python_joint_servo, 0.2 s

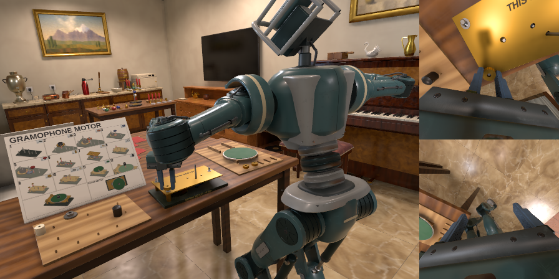R joints 115 99 -102 136 -83 102 -106, 267 -371 975, 0 0 -100, -58 -82 0, 101. L joints 97 121 -108 136 79 -84 -14, 200 441 871, 0 0 -100, -50 -87 0, 26. Torso joints 361. Base. Camera -621 671 1272, 86 -42 -28, -45 -89 -6
right.servo_j([2.011, 1.725, -1.783, 2.378, -1.449, 1.774, -1.855])
right.gripper.move(0.101)
left.servo_j([1.687, 2.116, -1.881, 2.373, 1.377, -1.467, -0.249])
left.gripper.move(0.026)
torso.move(0.361)
base.move(0.000, 0.000, 0.000)

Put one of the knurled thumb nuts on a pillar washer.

right.servo_j([2.009, 1.725, -1.786, 2.378, -1.452, 1.771, -1.856])
left.servo_j([1.660, 2.110, -1.869, 2.371, 1.380, -1.450, -0.767])
left.gripper.move(0.020)
torso.move(0.362)
